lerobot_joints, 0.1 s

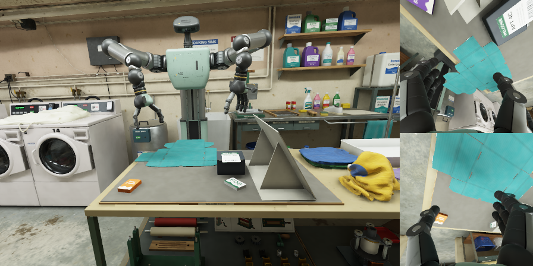R joints 106 36 -122 95 -54 14 34, 587 -165 1039, 8 22 -97, -46 87 16, 106, tips 0 -63 146, 23 61 147, 0 61 147, -23 61 147. L joints 109 42 -117 88 -74 26 -87, 557 266 1090, -12 -17 -98, 74 -67 3, 106, tips 0 63 145, 23 -61 147, 0 -61 147, -23 -61 147. Torso joints 859. Base. Camera 1567 146 1222, -97 -6 -24, -5 100 -4
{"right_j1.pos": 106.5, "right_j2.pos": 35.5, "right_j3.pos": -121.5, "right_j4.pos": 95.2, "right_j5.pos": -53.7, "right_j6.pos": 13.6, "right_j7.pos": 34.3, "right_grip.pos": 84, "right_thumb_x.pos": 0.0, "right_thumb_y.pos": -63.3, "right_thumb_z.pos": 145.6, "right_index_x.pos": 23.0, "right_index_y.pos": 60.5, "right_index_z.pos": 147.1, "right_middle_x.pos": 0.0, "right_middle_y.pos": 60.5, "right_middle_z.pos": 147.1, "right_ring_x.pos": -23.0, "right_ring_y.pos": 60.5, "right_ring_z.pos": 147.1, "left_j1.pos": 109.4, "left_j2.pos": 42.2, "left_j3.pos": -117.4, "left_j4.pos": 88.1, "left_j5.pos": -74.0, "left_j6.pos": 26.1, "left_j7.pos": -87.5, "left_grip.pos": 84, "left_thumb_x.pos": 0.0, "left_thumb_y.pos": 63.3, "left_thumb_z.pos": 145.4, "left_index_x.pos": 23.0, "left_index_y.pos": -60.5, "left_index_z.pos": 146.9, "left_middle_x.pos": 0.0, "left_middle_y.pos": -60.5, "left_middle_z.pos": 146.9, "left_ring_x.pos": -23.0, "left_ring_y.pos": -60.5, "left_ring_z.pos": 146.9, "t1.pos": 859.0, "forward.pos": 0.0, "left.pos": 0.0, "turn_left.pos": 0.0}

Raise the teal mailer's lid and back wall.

{"right_j1.pos": 102.6, "right_j2.pos": 36.2, "right_j3.pos": -122.2, "right_j4.pos": 96.1, "right_j5.pos": -45.4, "right_j6.pos": 12.6, "right_j7.pos": 22.9, "right_grip.pos": 72, "right_thumb_x.pos": 0.0, "right_thumb_y.pos": -57.0, "right_thumb_z.pos": 144.6, "right_index_x.pos": 23.0, "right_index_y.pos": 49.4, "right_index_z.pos": 146.1, "right_middle_x.pos": 0.0, "right_middle_y.pos": 49.5, "right_middle_z.pos": 146.1, "right_ring_x.pos": -23.0, "right_ring_y.pos": 49.5, "right_ring_z.pos": 146.1, "left_j1.pos": 106.5, "left_j2.pos": 51.0, "left_j3.pos": -113.5, "left_j4.pos": 95.1, "left_j5.pos": -73.1, "left_j6.pos": 24.9, "left_j7.pos": -66.6, "left_grip.pos": 72, "left_thumb_x.pos": 0.0, "left_thumb_y.pos": 56.9, "left_thumb_z.pos": 145.4, "left_index_x.pos": 23.0, "left_index_y.pos": -49.4, "left_index_z.pos": 146.9, "left_middle_x.pos": 0.0, "left_middle_y.pos": -49.4, "left_middle_z.pos": 146.9, "left_ring_x.pos": -23.0, "left_ring_y.pos": -49.4, "left_ring_z.pos": 146.9, "t1.pos": 858.5, "forward.pos": -0.1, "left.pos": -0.1, "turn_left.pos": 0.0}
